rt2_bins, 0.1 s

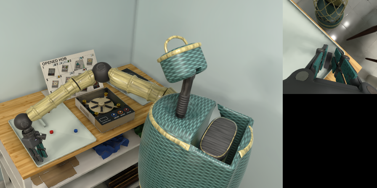R 694 228 33, -34 -5 -94, -14 99 -1, 23. Base. Camera -215 926 1233, 37 -74 -57, -86 -50 10

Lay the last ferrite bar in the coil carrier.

0 128 128 128 128 128 128 201 128 128 128
